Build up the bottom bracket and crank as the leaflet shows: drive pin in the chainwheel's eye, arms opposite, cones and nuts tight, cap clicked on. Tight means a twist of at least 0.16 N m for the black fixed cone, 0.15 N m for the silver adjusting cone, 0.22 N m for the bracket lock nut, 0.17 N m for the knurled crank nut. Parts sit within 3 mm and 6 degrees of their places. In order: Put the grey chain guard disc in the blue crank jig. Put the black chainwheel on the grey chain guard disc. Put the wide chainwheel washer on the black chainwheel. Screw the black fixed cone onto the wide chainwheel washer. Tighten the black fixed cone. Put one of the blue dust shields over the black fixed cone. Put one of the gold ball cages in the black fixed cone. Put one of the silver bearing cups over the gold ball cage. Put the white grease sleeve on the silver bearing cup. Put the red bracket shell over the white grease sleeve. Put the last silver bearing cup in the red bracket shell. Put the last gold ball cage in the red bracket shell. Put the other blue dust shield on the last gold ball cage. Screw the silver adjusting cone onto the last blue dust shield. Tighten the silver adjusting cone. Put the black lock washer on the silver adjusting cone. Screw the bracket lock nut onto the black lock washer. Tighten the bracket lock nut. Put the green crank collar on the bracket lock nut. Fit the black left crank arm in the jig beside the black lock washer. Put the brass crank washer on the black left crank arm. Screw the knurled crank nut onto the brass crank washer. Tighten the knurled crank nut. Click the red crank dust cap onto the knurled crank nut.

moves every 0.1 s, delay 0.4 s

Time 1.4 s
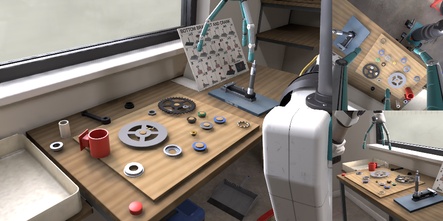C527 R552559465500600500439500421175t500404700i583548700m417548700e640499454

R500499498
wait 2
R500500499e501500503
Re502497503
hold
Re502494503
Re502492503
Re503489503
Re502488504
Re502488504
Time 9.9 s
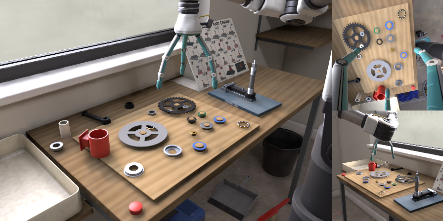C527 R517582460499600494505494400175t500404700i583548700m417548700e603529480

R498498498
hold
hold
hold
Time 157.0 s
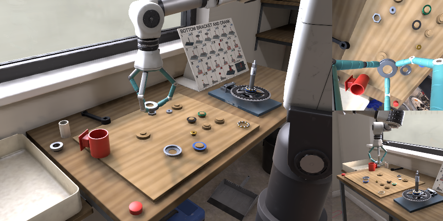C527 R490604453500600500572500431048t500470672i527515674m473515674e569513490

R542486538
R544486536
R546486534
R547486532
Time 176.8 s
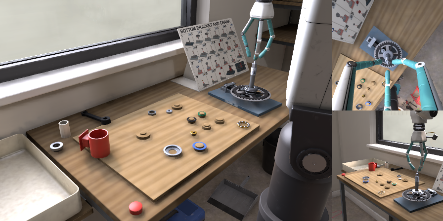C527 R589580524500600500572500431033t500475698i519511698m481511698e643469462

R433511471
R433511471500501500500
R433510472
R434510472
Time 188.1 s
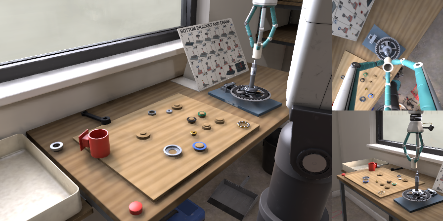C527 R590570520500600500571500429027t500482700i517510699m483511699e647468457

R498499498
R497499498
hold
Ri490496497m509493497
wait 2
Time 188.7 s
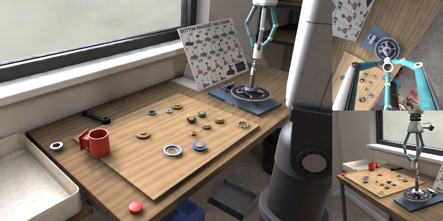C527 R590570520500600500571500429027t500482700i517510699m482511699e647468457

R500501506500500501500
R501506513
R502515515t500508498i490494497m511494497
R502523512500500501500
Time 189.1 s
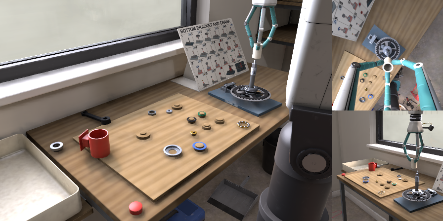C527 R589570520501600500571500429027t500482700i517511699m482510699e647468457

R501525506m512494496
R501522502501501501500m512493496
R500515499501507500500e497510506
R499509498500514500500
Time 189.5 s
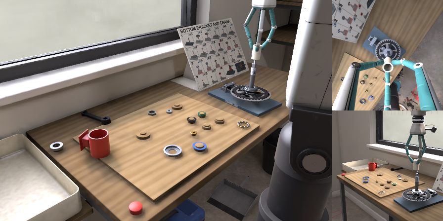C527 R590572523500600500571500429027t500482700i517511699m482511699e646469459

R499504499500520500500
R500503499500523500500
R500502499500523500500
R500504498500522500500
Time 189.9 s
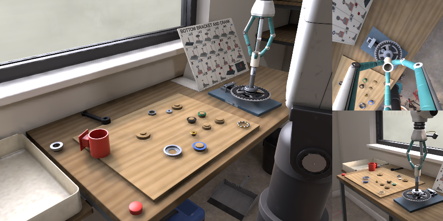C527 R590581525499600500568501427027t500482700i517510699m482511699e645472461

R500513499500516500500
R499524499
R499531499
R499533499e491516512
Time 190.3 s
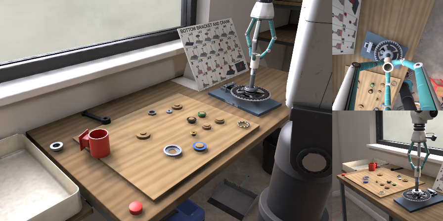C527 R590582525499600500548501412027t500482700i517510699m482511699e644472462

R500532499
R499530498
R500526498
R499521499
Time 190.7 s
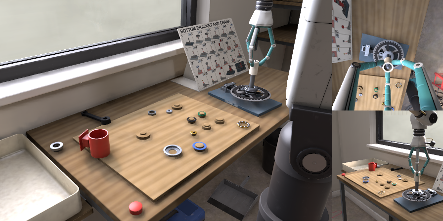C527 R590590525499600500538500407027t500482700i517511699m482511699e642473464

R499513499
hold
hold
hold
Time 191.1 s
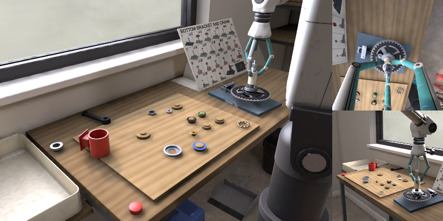C527 R590600525499600500538500407027t500482700i517511699m482511699e640477467

hold
Rt500504499i495497498m506496498
Rt500499500i500500501m500500501
Ri501501500m499500500
Rt500499500i501501500m499501500
Rt500498500i502501499m498501499
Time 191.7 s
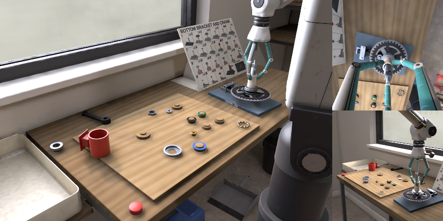C527 R590603525499600500538501407027t500482700i517511699m482511699e639478468

Rt500497500i502501500
Rt500494500i504502500m496502500
Ri503501500m498501500
hold
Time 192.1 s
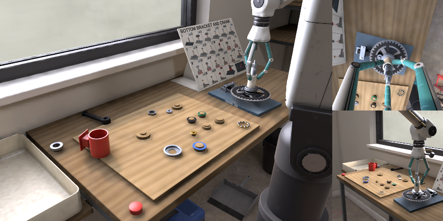C527 R590603525499600500538501407031t500480700i519512699m480512700e639478468

hold
R500495498
R499487498500500499500
R499480498
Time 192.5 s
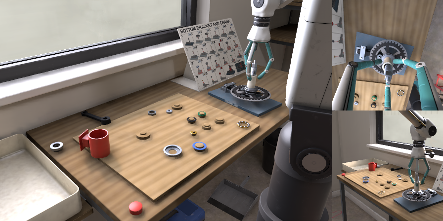C527 R590603525499600500538501407040t500474700i523513699m478514699e639478468

R499477498
R500481498
R500488499
hold
hold
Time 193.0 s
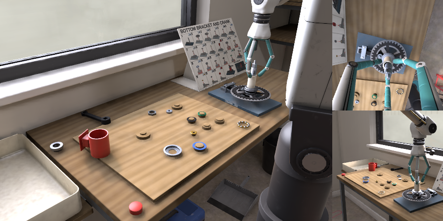C527 R590600525499600500538501407040t500474700i523513699m478514699e639476467

hold
hold
hold
R499488499t500497499i502501500m497501500e502504499
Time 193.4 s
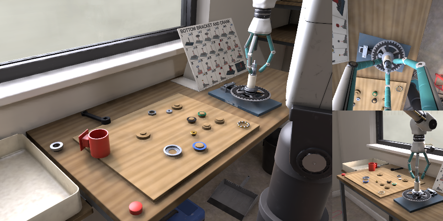C527 R590595525500600500538500407040t500474700i523513699m478514699e640475466

R499475499t500492499i507504500m493504500
R499458498t500487500i512507500m488506500
R497448496t500488500i511506500m490506500
R482454487
R465468478t500498500e496497503
R450487469499501499500
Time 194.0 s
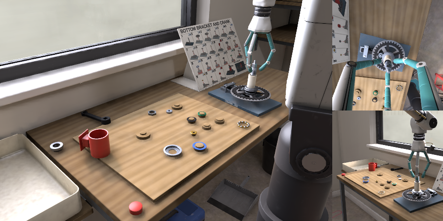C527 R590593525499600500538500407047t500470699i525515699m474515699e641475465

R443499466499502499500
R440506464
R439508464500502500500
R439508463500502501500
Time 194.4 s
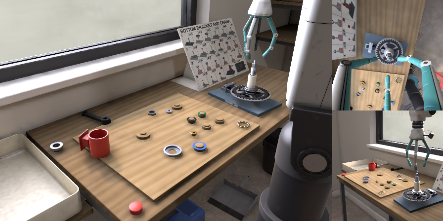C527 R586578522499600501538501407070t500458699i536521699m465521699e643470462

R440508463500503501500e471518525
R440508462e468523526
R440507463500503500500
R440507463500503500500
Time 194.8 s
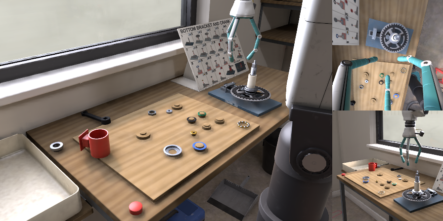C527 R567579511501600500536500407070t500459699i536521699m465521699e637472468

R440507463500503500500
R441507462500503500500
R442507461500503500500
R442506459500503500500
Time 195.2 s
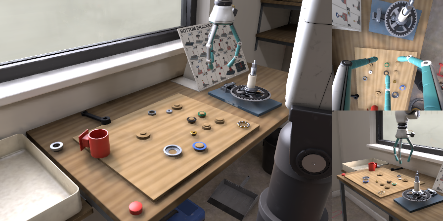C527 R547582500500600500533500406070t500459699i536521699m465521699e627478477

R443506458500503500500
R444506456500503500500
R446507455500503501500
R447507454500503501500e444525506
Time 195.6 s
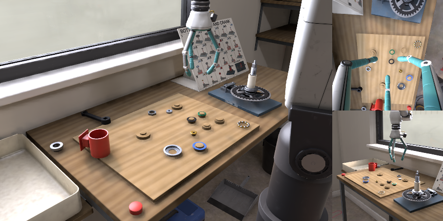C527 R527585488500600500530500405070t500459699i536521699m465521699e612487485

R448507453500503501500
R448506453500503500500
R448506453500503500500
R449506452500503500500
